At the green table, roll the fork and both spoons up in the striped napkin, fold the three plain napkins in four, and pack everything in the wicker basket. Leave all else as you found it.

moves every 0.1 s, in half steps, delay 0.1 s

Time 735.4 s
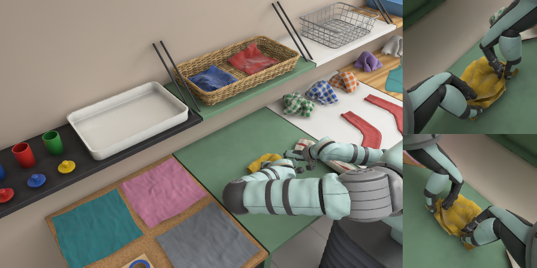C542 R570759486475597496432485572000t512530605i519541605m502540604e671730464 L552759476509598518544512411015t513482605i518454606m504455606e516689395

Lt499491500i500506499m499505500
Lt499495499m500501499
Lt500487497i499506498m500505498
Lt501482494i499510496m501507497
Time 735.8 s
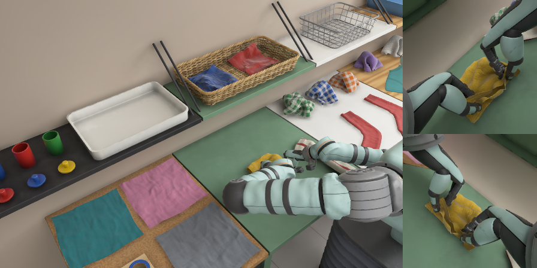C542 R570759486475597496432485572000t512530605i519541605m502540604e671730464 L552759477509598518544513411004t513476605i518460605m504458605e516689395

Lt501478492i498512494m500509496
Lt501480493
Lt501480493
Lt501480493m502507497
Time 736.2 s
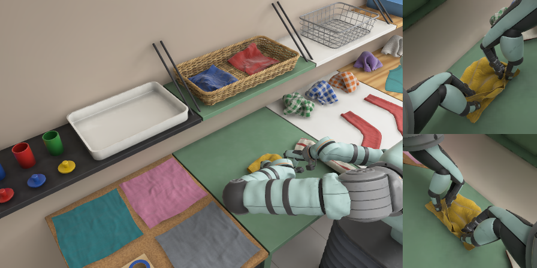C542 R571759486475597496432485572000t512530605i519541605m502540604e671730464 L552759477509598518544513411000t514473604i519462604m502460604e516689395

Lt501479493i497511494
hold
R502500501 L501500498i497513494
R502494501498500499500 L500494500m502508497
R501482503 L499484502
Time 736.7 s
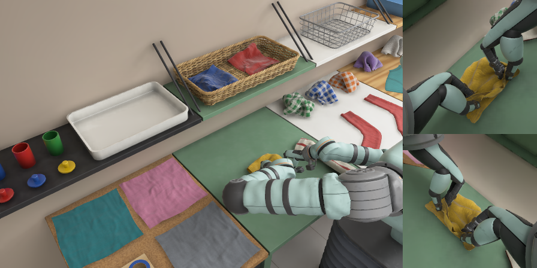C542 R571759486475597496432486572000t512531605i519541605m502540605e671730464 L552759477509598518544513411000t513472605i517461604m502461605e516688395

R498472503498500499500 L496474502499500497500t502479492
R496464507498500496500 L495464504e490472506
R493460508 L496460507e491468508
R491460511498498499500 L493460512
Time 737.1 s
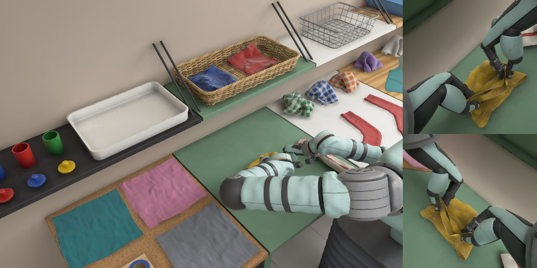C542 R569752488477597494432488572000t511531605i519541605m502540605e668729466 L551752478510598518544512411000t513472605i518461604m502462605e514683395

R491460516 L491460516498500499500
R490462517498500499500e481482533 L491462516
R488462516e481474545 L491462516498500499500
R488462516e482476536 L491462516
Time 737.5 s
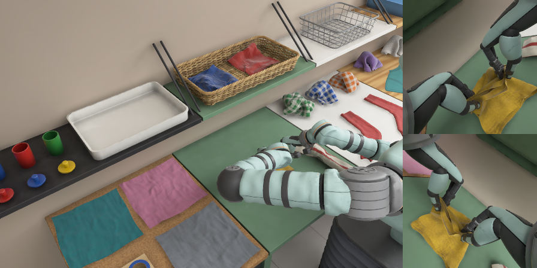C542 R567744492478597493432489572000t511531605i519541605m502540605e664725472 L548744482511598517544510411000t513472605i518461604m502462605e513677397

R490462517 L490462513
R491460516 L491462511
R489460515 L493460512
R490460513 L493460512
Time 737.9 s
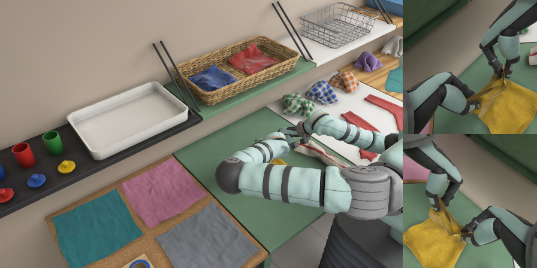C542 R564737495478597493431489572000t511531605i519541605m502540605e661723475 L546737484511598517544510411000t513472605i518461604m502462605e512672398

R493460512 L494458510
R497460505 L498458503
R500458500 L501458498e496470500
R503458495502500501500 L503460495502500501500e497472498
